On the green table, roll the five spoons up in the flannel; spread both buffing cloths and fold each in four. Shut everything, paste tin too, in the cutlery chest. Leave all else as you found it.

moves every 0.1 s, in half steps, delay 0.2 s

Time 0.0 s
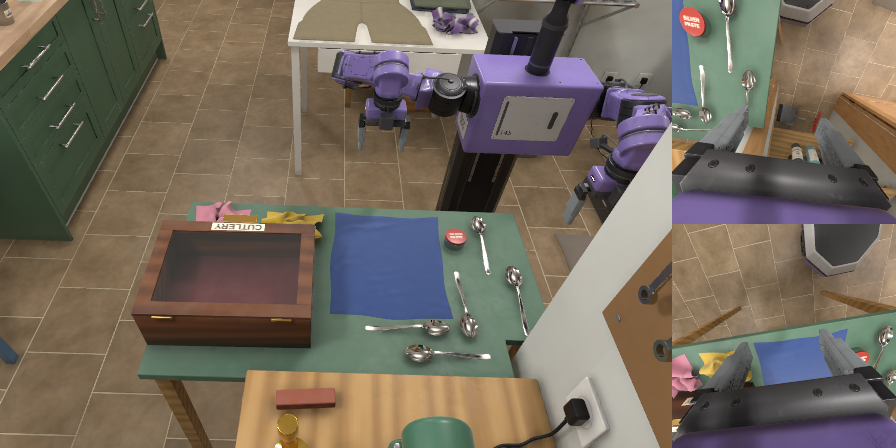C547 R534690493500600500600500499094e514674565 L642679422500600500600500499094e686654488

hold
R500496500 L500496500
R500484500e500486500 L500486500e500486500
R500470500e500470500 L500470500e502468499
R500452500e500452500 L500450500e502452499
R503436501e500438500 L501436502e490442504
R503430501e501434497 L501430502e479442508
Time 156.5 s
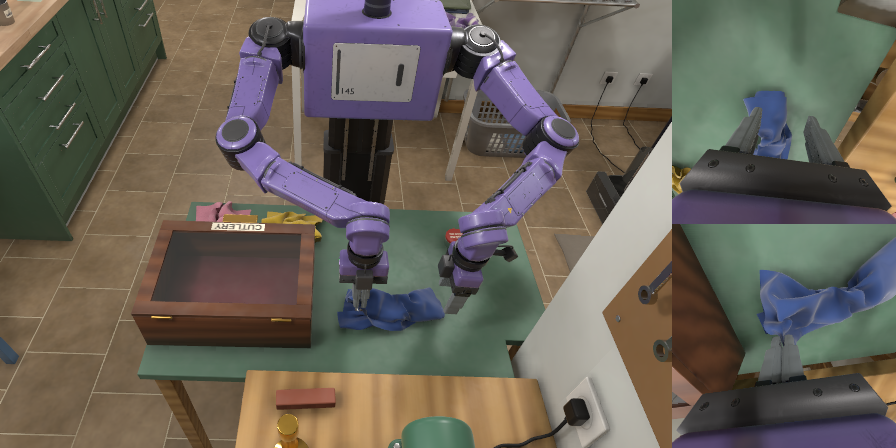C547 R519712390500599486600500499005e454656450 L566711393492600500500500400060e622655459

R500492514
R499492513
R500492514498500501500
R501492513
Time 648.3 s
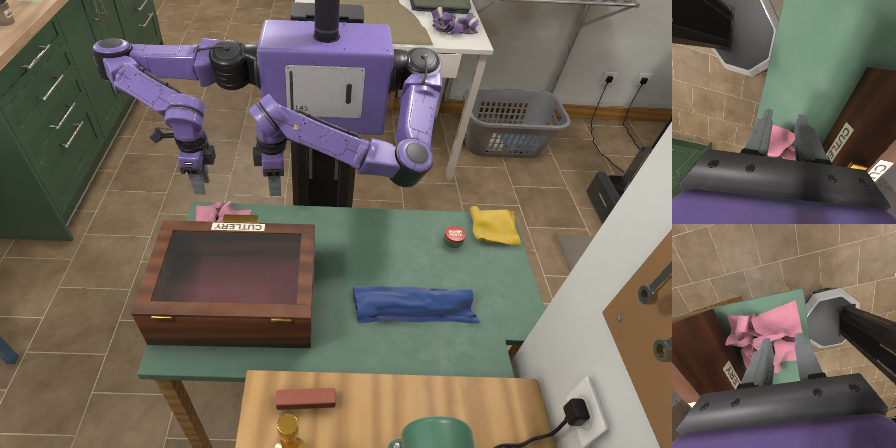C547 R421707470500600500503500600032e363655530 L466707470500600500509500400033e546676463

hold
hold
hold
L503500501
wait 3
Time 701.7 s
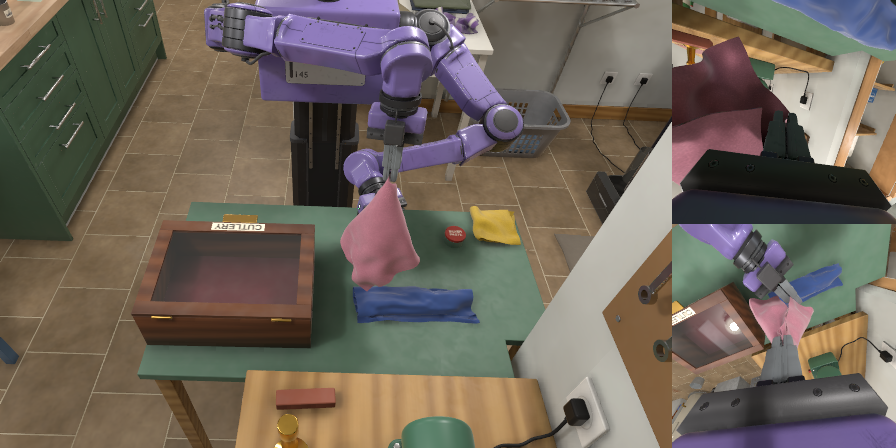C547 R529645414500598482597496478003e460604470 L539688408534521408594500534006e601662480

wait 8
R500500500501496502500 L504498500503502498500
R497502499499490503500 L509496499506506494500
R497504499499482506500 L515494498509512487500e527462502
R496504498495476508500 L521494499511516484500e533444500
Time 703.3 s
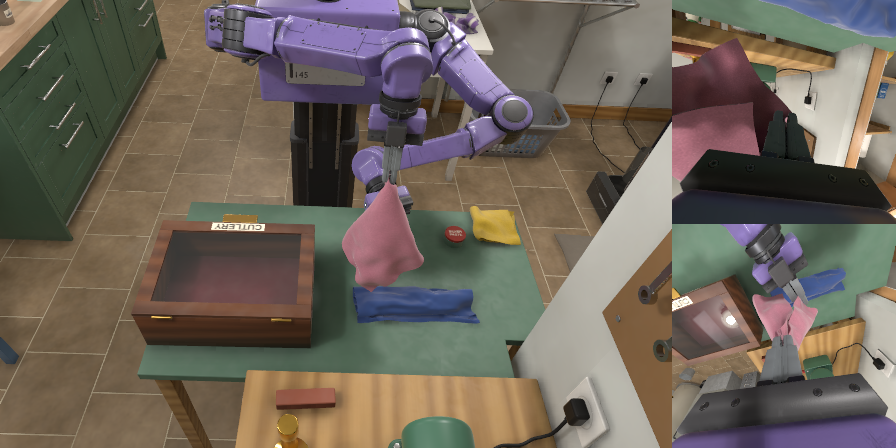C547 R528645413498598481600500491003e460604470 L542687408527524407596489525006e607652481

R493508497496468512500 L525488498517522478500
R493510497496468512500 L525488498517524478500
R493510497495468510500 L523490499517524478500
R494508499495468510500 L522488500517524478500
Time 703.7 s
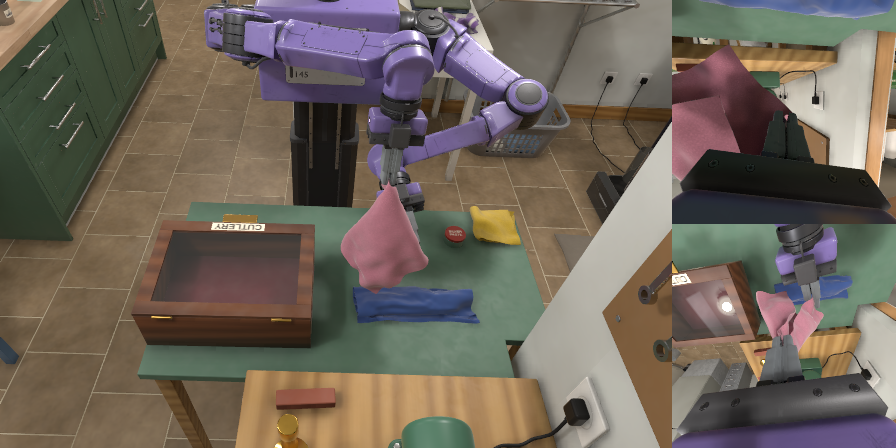C547 R527647413495597478599507508003e459606469 L547686407519530406596476512006e613645485

R494510499495468510500 L522488500518522477500
R494510499496468512500 L522488500517522478500
R493510497496468512500e491510494 L520488502517522478500
R493510497496470512500e490512492 L520488502517522478500
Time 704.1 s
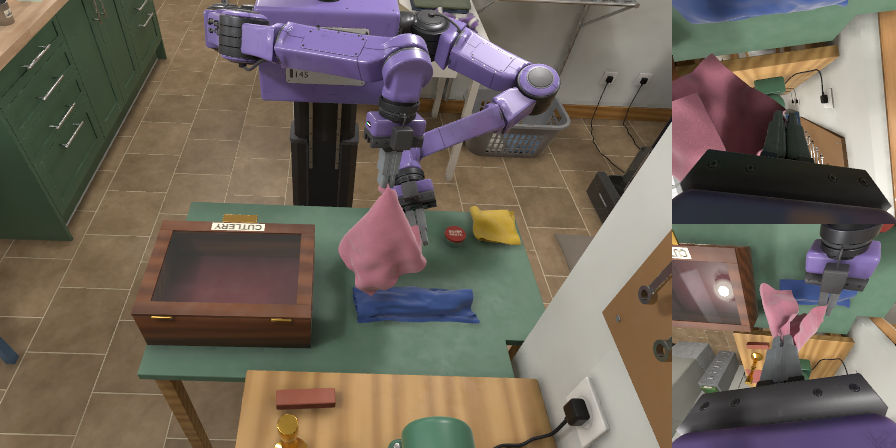C547 R526648412494596474596513525003e457606468 L550684407511537408593463497006e618639490

R493510497496470512500 L518486503517524478500
R494512499496468512500 L517486501518524479500
R494512499495468510500 L517486501517524478500
R494512499495468510500 L515486502517522478500
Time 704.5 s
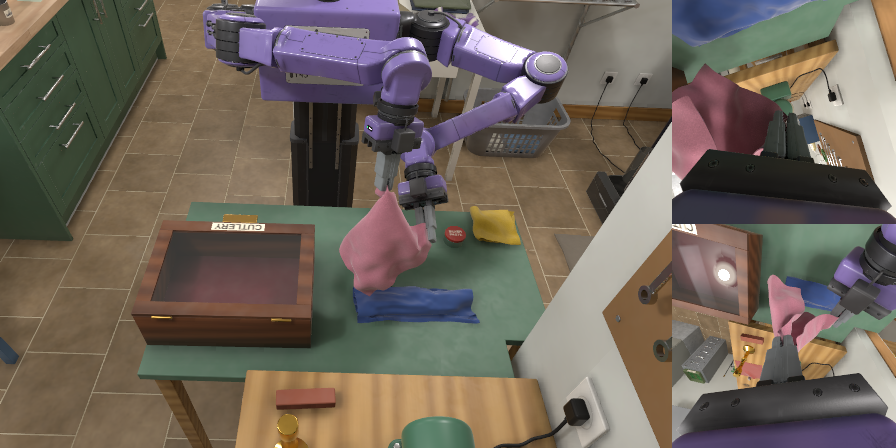C547 R525650412492595471589520541003e456608467 L553682407505544410587453482006e622634496

R493512497495468510500 L515486502517522478500
R493512497496468512500 L514486503517522478500
R494512499496468512500e487510494 L514486503517522478500
R494512499496468512500e486514492 L514484503517524478500
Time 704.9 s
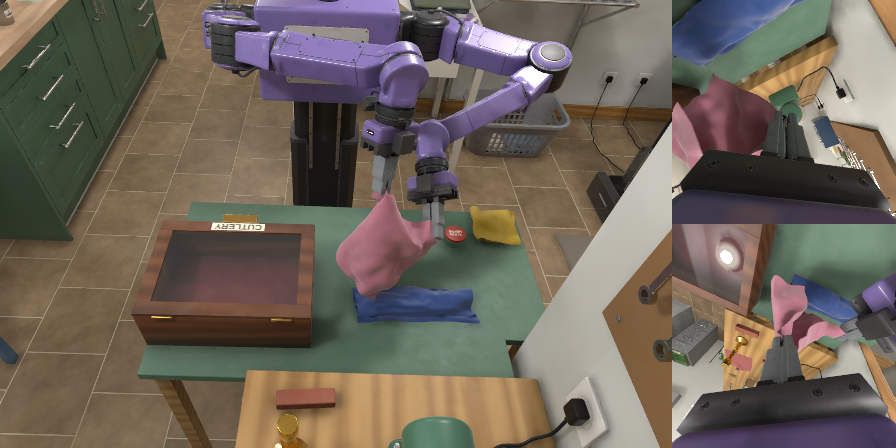C547 R525652411492594467579526555003e453609466 L556680408500552415577446467006e624631500

R493514500495470510500e482516490 L514484503517524478500
R493514500495470510500 L514482503517524478500
R493516500495468510500 L512484504518522477500
R493516500496468512500 L512482504518522477500
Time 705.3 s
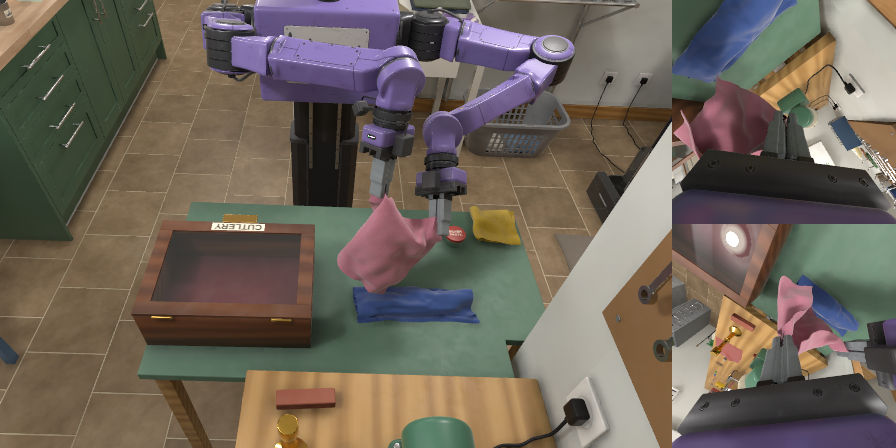C547 R524654411492593463567532567003e451611464 L558678408496560420565441453006e626629503

R493516500496468512500 L512482504517522478500
R493516500496468512500 L512482504517524478500
R493518500496468512500 L512482504517524478500
R494518502495468510500e480518491 L512480504517522478500
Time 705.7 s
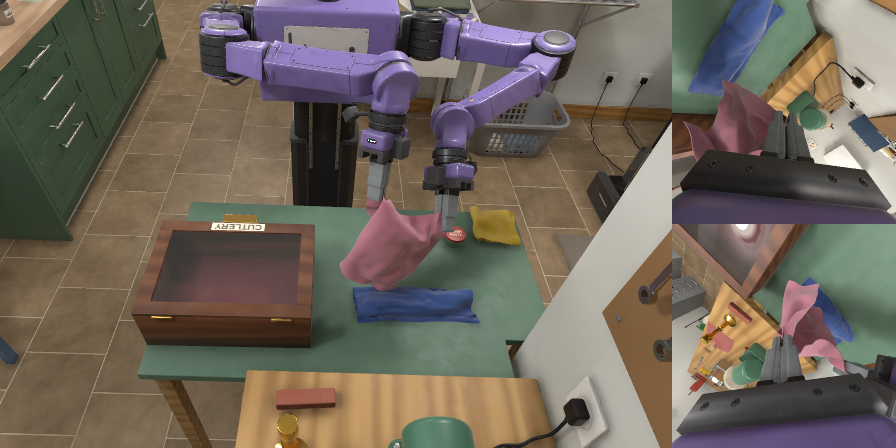C547 R523657411493591459552538577003e448612463 L560675409495568427551438440006e626627504

R493518500495468510500e480520491 L510480505517522478500
R491518501495470510500e479520492 L509478506517522478500
R491520501496470512500e480518494 L509478506518522477500
R491520501496470512500e480518494 L509478506518524477500
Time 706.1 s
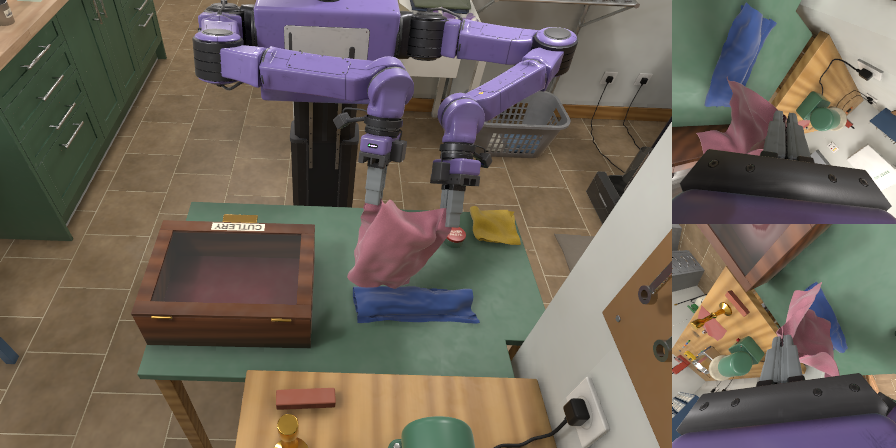C547 R522659411495590456535543583003e444615462 L562672410495575434535439429006e626625504

R494518502496468512500 L509478506517524478500
R494520502495468510500 L509478506518522479500
R494518502495470510500 L509478506516520480500
R494518502496474509500 L506478506514518481500
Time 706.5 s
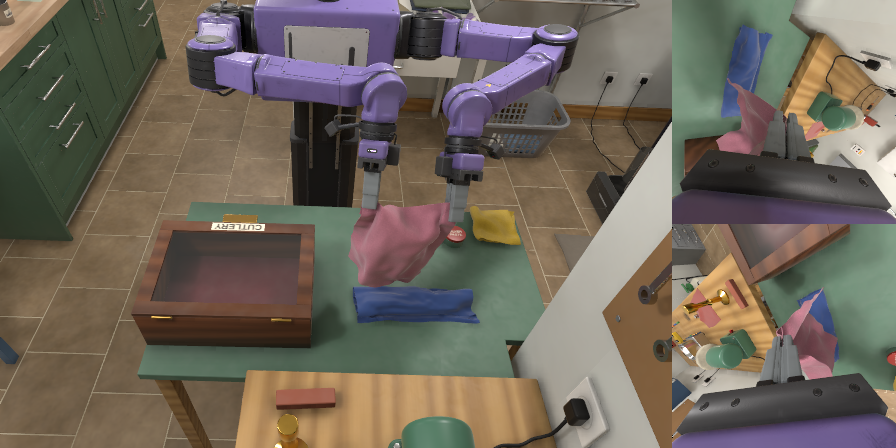C547 R520663411497588453518546587003e441618461 L564669411496581442518443420006e625622502

R494514502498478508500 L505482504511516484500
R494512502497484507500 L504486502509512487500
R496506500498490504500 L502492503506508491500
Le500506496
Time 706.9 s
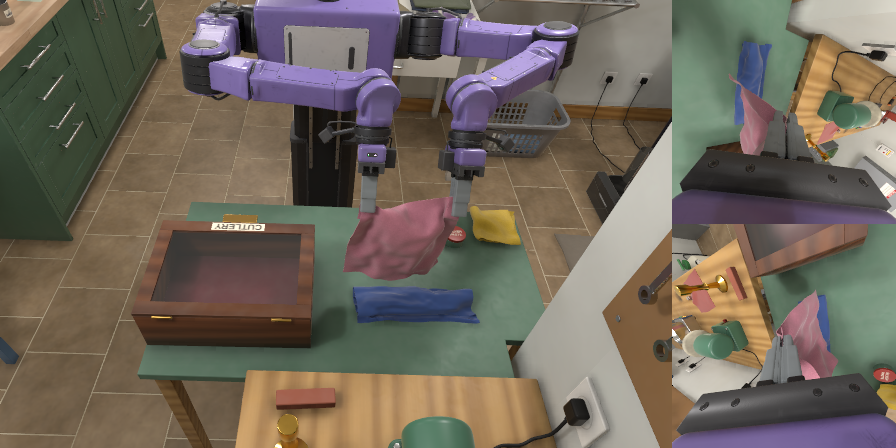C547 R519665411500587451503549587003e439619461 L565665411499586448504448415006e623620500

hold
hold
hold
hold
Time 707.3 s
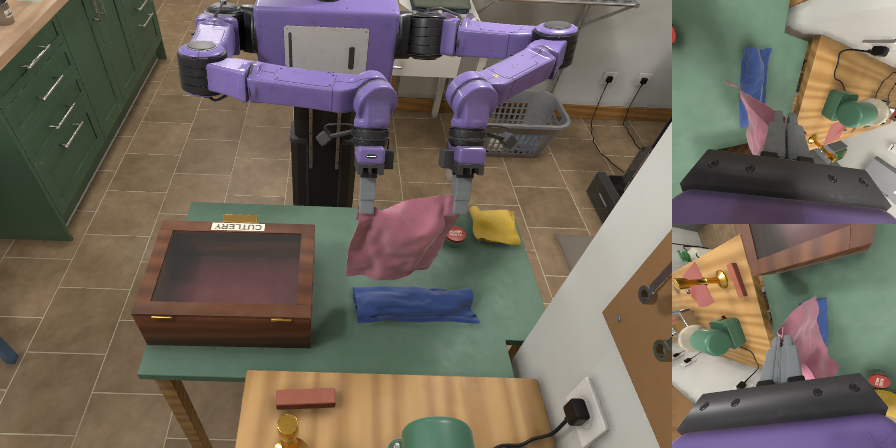C547 R519666411500587450500550587003e438619461 L565665412500587450501450413006e623620499

hold
hold
R501500502
hold
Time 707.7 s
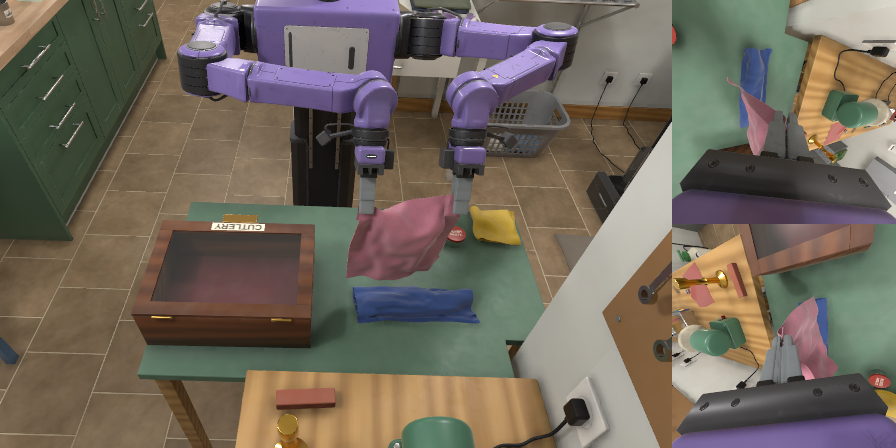C547 R519666411500587450500550587003e438619461 L565665412500587450501450413006e623621499

R500500500 L501500497
R500500488497498499500e499510498 L501500487496500500500
R497500473493498500500e499512498 L502500473493500500500
R496502453488500500500e502514499 L506502454488500500500
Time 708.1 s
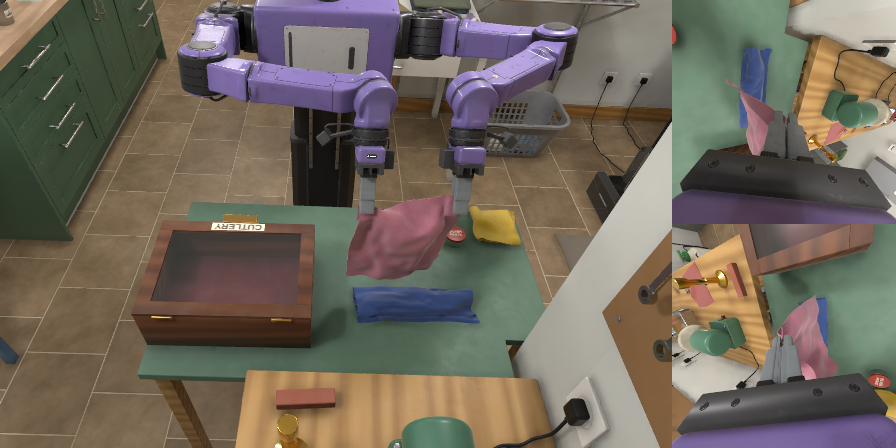C547 R519666411500587450500550587003e438620461 L565665411500587450501450413006e623621499

R494502435481500500500e502514499 L507504436484500501500
R495506425478500500500e508518497 L509510425478500500500
R494508421476498499500e510518496 L509514421476500499500
R496516419477500501500e515524498 L509522418477500501500
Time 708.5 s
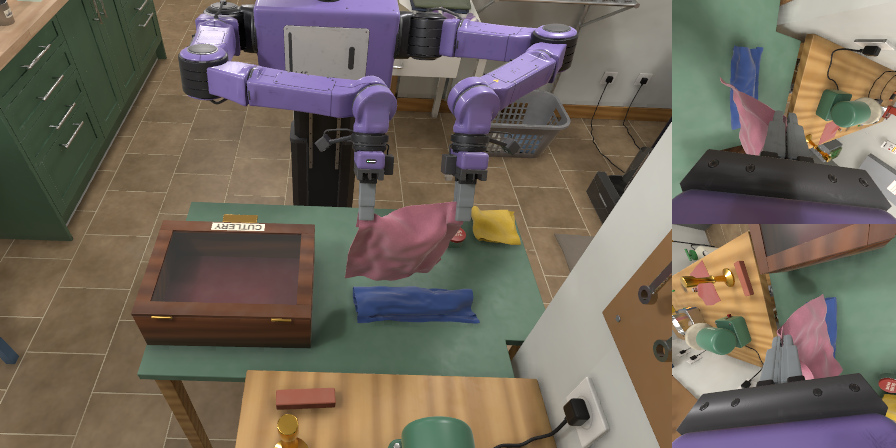C547 R519666404500583445500555583003e439622460 L566665404500583445501445417006e622621497

R496524419478500500500e515530498 L508530419479502501500
R497540421481500500500 L509542421481502500500
R499552425484498501500 L509552425484500501500
R500556441488498500500 L507556441487500499500
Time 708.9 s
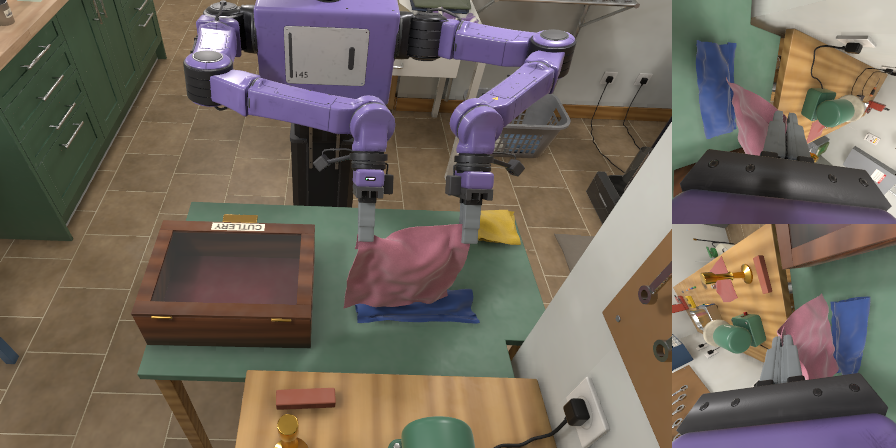C547 R518669391500576436500564576003e441626460 L567669391500576435501435424006e619623492

R501550464490500499500 L505552463
R500540500497500499500 L502540499497500499500
R499530532502500499500e485516498 L500530533503500501500
R499524565507500500500 L500524564507500500500
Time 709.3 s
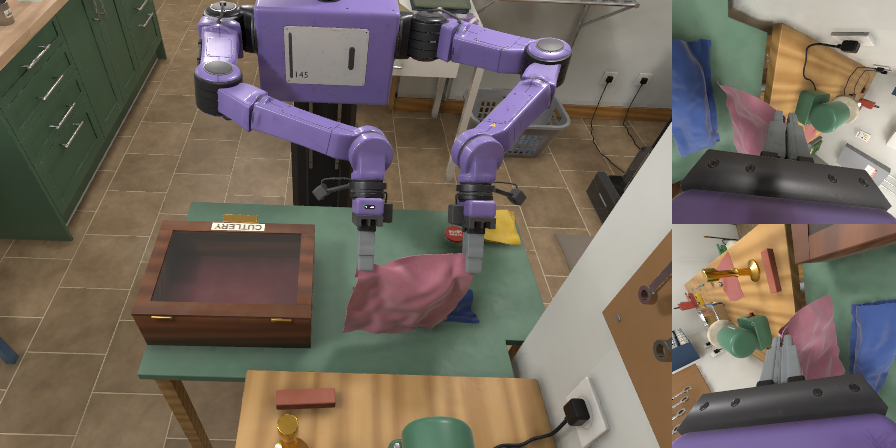C547 R518677382500572431499569572003e444630460 L569677382500572431500431428006e617626488

R498522587512500500500 L500522585510500501500
R500520597512500500500 L500520597512500500500
R498520601512500500500e468496499 L499522603512500500500
R500526597514500500500e474502500 L499526598514500500500
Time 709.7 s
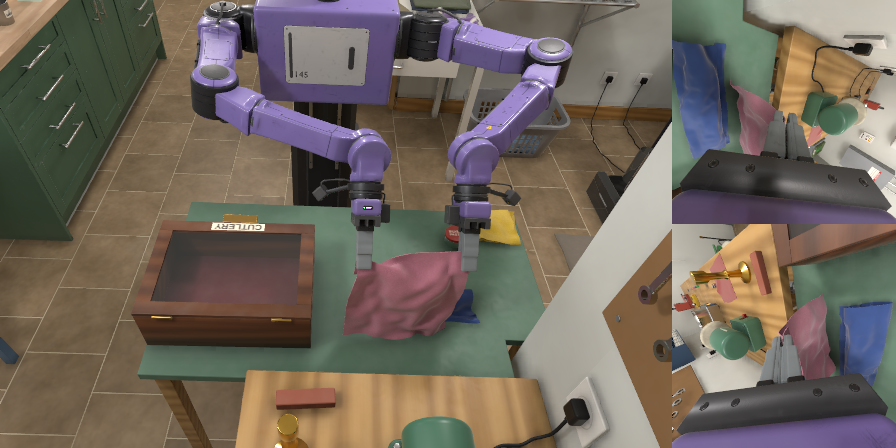C547 R518681392501575434500566575003e440631460 L569681392500575433500433425006e621626494

R498532589517500501500e481508500 L500532590516500499500
R498540579519500500500 L500540578519500500500
R498550572520500502500 L498550572522500500500
R500558567522500500500 L498558568522500500500
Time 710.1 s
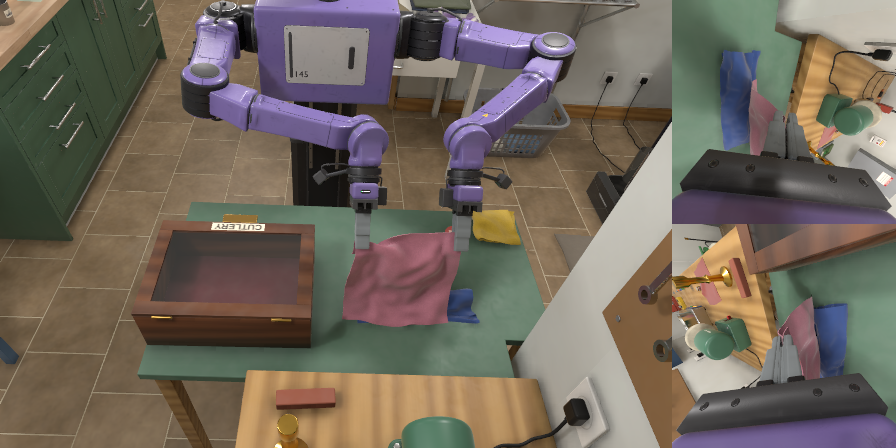C547 R518685407501579439500561579003e436631460 L569685407500579439500439421006e625628502

R501562565523500502500e501524502 L499564565522500500500
R500566564522500500500e500530500 L500568564522500500500e509516513
R499568565522500500500e498532501 L500568564522500500500
R499568565522500500500e497532502 L500566564523500499500
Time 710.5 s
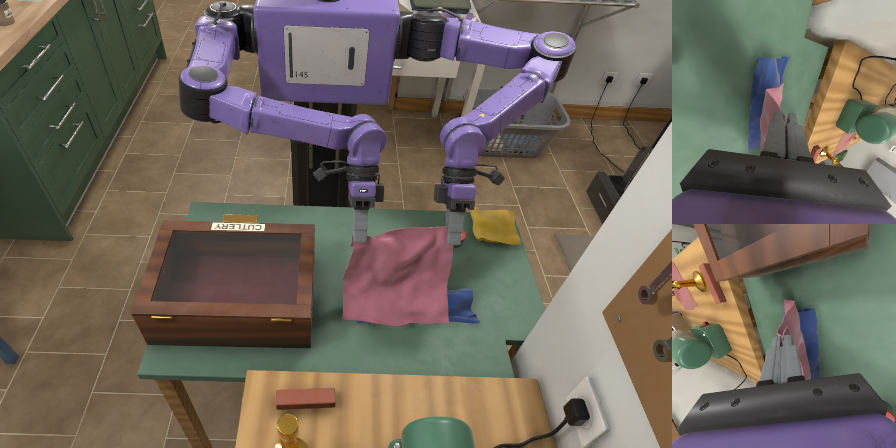C547 R518694417501586449499552586003e436634460 L569694417500586448500448414006e626629504

R500564567523500499500 L499562565523500499500
R500560567522500500500 L500562567522500500500
R499560569522500500500 L499560569522500500500
R499558569522500500500e502530503 L499558569519500500500
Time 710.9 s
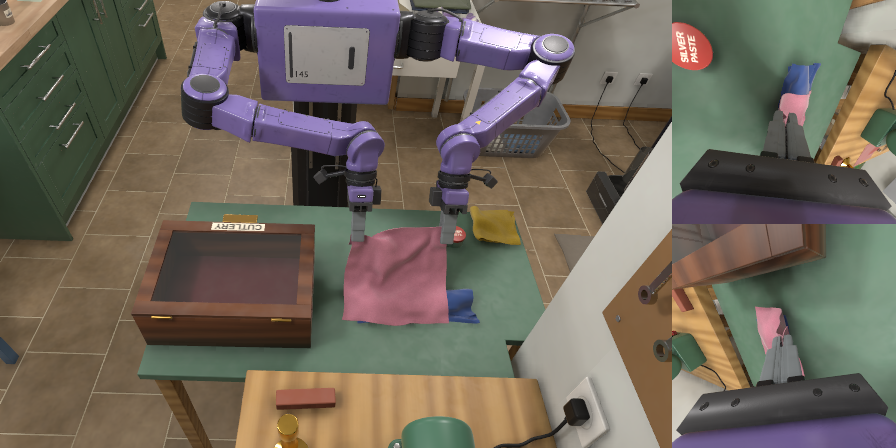C547 R518705428501591459499541591003e436639460 L568705427500591459500459409006e627632506

R500558571522500500500e500534504 L499556569521500499500
R499556569521500499500 L499556569521500499500
R499552569519500500500 L500554571522500500500
R498550572519500500500 L500552574520500502500
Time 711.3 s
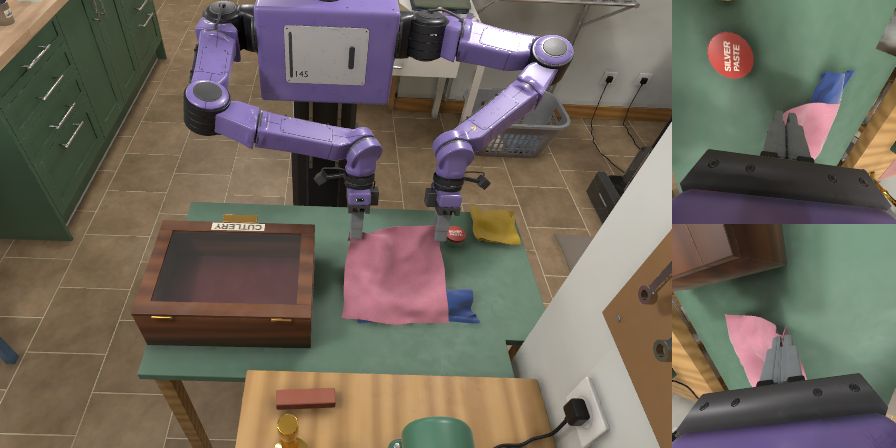C547 R518714439500595470499530595003e436643461 L568714438500595469500469405006e628633508

R501546575520500502500e503528505 L500546574520500502500
R500542578520500502500e502530506 L499542577519500500500
R500540578519500500500e502530506 L500540578519500500500
R498536575519500500500e502524506 L501536575519500500500
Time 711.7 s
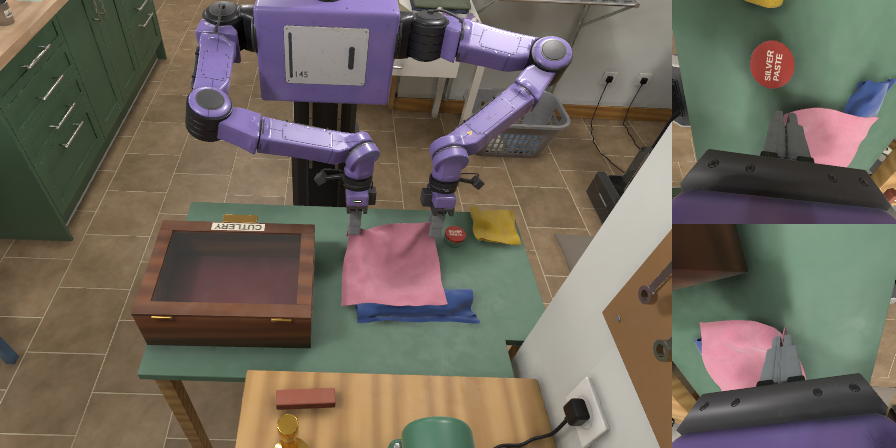C547 R518722450500598480499520598003e437648461 L568722450500598479501479402006e628635510

R498532568516500499500e502522506 L501530568516500499500
R499524558514500500500e503518505 L499524558514500500500
R500518545512500500500 L498518546512500500500
R499510529 L499510529
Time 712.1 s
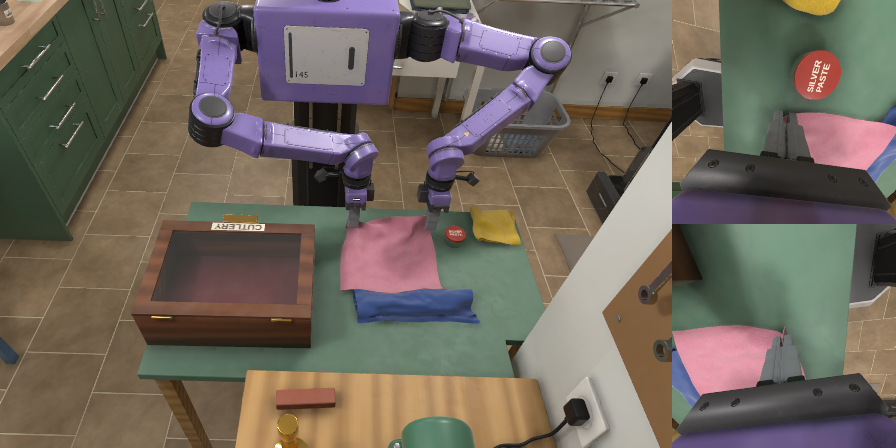C547 R518728462500599489499511599003e437651462 L568728461500599489501489401006e629636513

hold
hold
hold
hold
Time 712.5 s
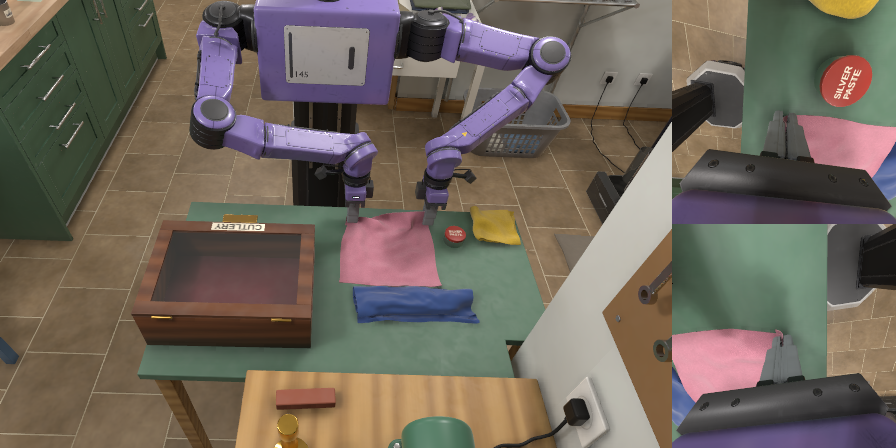C547 R518729466500600493499507600003e437652462 L568729466500600493501493400006e629636513

R498498501507500500500
R498496501512500500500 L499500503
R496494500522500500500
R496492500528500499500 L500500504
R492492503533500500500e488510503 L500502504
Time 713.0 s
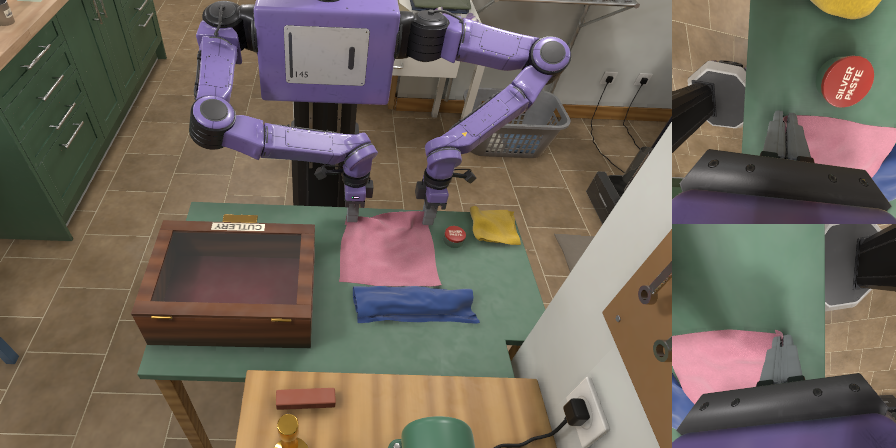C547 R517729466500600497499503600003e436652462 L568729466500600493501493400006e629636514

R492492505538502500500e489516505 L500502504
R491494508539500501500e492518505 L500502504
R490496506536502501500 L502500506
R488506508522500500500 L502502506
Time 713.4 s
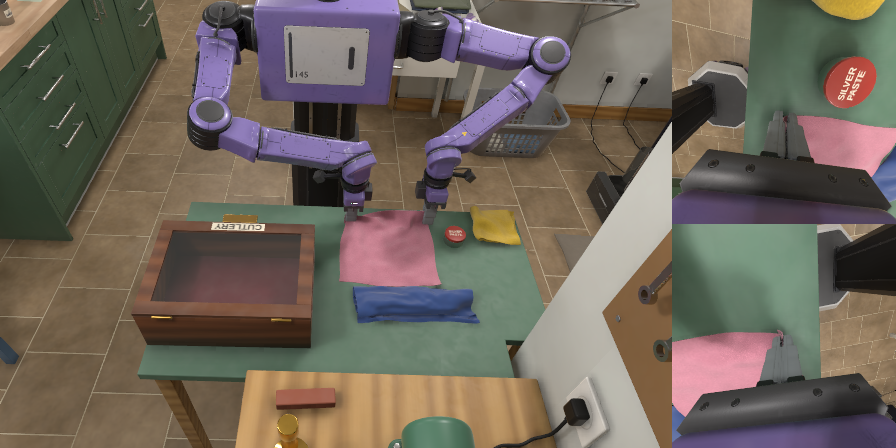C547 R516728467500599514499486599003e435654463 L568730467500600493501493400006e629636514

R486514504503500501500 L502502506
R488518503483500499500
R491518501471500499500 L500502504
R494514499467500500500e494494499
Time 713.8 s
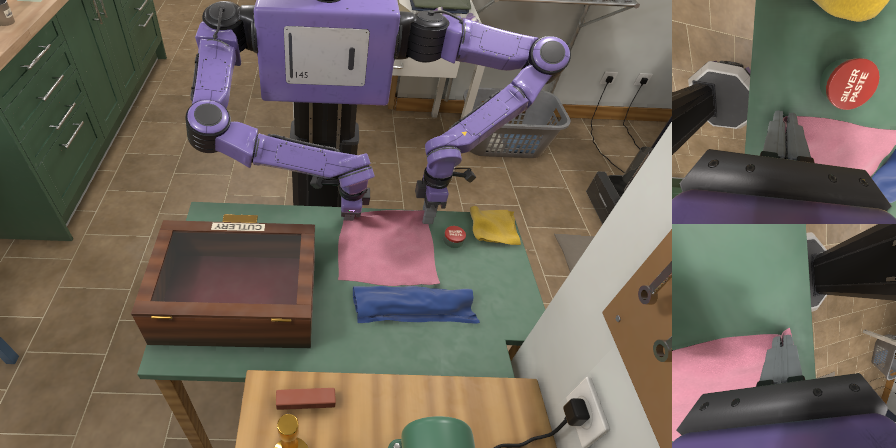C547 R514729468500597525500475597003e433655463 L569730468500600493501493400006e630637515

R496510498467500500500e497494499
R499506498472500501500
R499504498478500500500
hold
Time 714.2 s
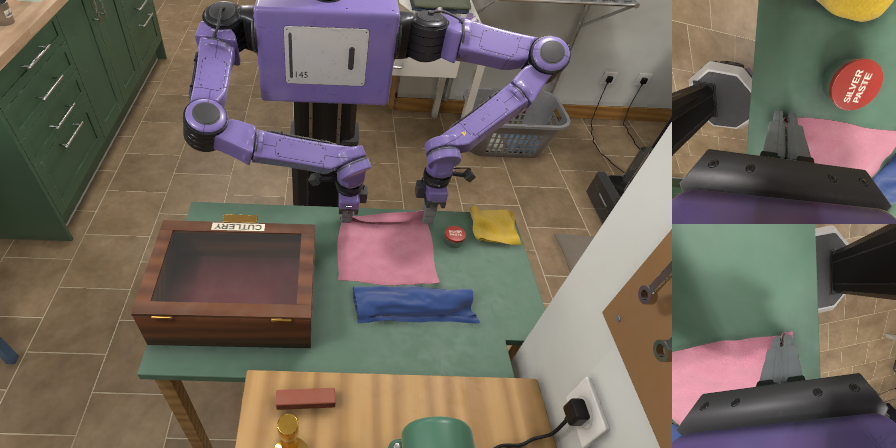C547 R514731468500600508500492600003e433654463 L569730468500600493501493400006e630636515

L502500499500502500500
hold
hold
hold
